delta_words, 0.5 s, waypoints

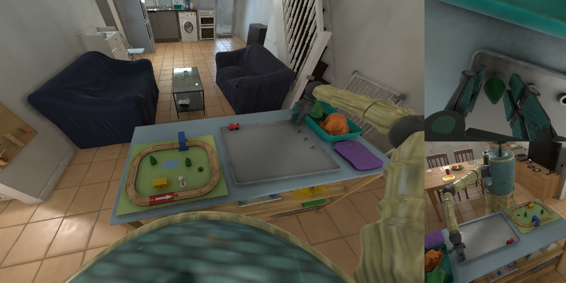R 574 619 758, 0 100 1, 16 1 -99, 41. Base. Camera 662, 0 74 68, 100 0 0

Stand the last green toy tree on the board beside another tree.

R left 1 close 40 B500500500
